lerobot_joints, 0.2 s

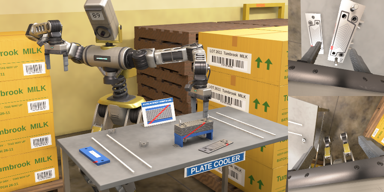R joints 123 25 -94 94 -60 97 -110, 397 -69 328, 0 0 -100, 0 -100 0, 110. L joints 64 111 -73 86 100 -83 -52, 226 641 146, 0 0 -100, -47 -88 0, 74. Torso joints 387. Base. Camera 1770 1291 658, -82 -51 -25, -52 85 -2
{"right_j1.pos": 122.5, "right_j2.pos": 25.1, "right_j3.pos": -94.0, "right_j4.pos": 94.3, "right_j5.pos": -59.8, "right_j6.pos": 97.5, "right_j7.pos": -109.7, "right_grip.pos": 100, "left_j1.pos": 64.5, "left_j2.pos": 111.1, "left_j3.pos": -73.2, "left_j4.pos": 86.3, "left_j5.pos": 99.5, "left_j6.pos": -83.3, "left_j7.pos": -52.1, "left_grip.pos": 67, "t1.pos": 386.9, "forward.pos": 0.0, "left.pos": 0.0, "turn_left.pos": 0.0}

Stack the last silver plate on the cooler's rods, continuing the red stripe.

{"right_j1.pos": 122.6, "right_j2.pos": 25.1, "right_j3.pos": -94.0, "right_j4.pos": 94.3, "right_j5.pos": -59.8, "right_j6.pos": 97.5, "right_j7.pos": -109.7, "right_grip.pos": 100, "left_j1.pos": 63.4, "left_j2.pos": 105.5, "left_j3.pos": -70.8, "left_j4.pos": 73.5, "left_j5.pos": 98.5, "left_j6.pos": -85.7, "left_j7.pos": -56.0, "left_grip.pos": 67, "t1.pos": 386.8, "forward.pos": 0.0, "left.pos": 0.0, "turn_left.pos": 0.0}
